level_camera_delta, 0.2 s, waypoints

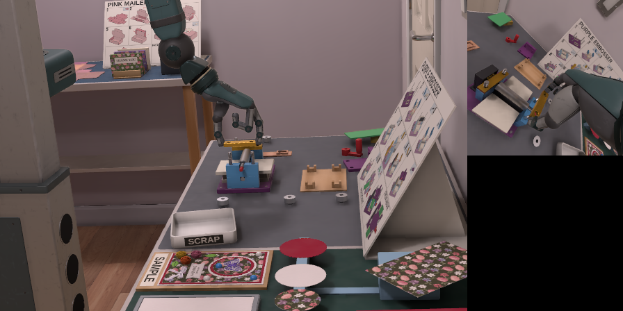R -23 471 1619, 1 100 0, 99 -1 -12, 44, tips 17 7 124, 15 87 125, 6 45 63. Base. Camera 591, -2 30 95, 100 8 0

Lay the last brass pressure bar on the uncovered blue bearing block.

R500505500500500500485t500510500i500492500m500500500 B500500500
